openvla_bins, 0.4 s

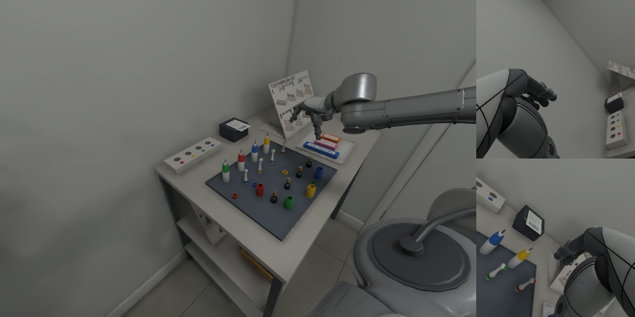R 246 -114 704, 6 59 81, -52 -67 53, 104, tips 9 -10 133, 26 112 135, 6 113 135, -10 42 74. L -461 8 286, 21 22 95, -29 95 -16, 104, tips 9 10 133, 25 -112 135, 6 -113 135, -11 -113 131. Base. Head -32 37. Camera 549, 0 -80 -61

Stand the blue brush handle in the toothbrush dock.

133 135 130 121 120 122 194 130 138 128 128 117 129 128 116 128 128 128 128 128 128 128 128 128 128 255 128 128 128 128 128 128 128 128 128 128 128 128 128 128 128 128 128
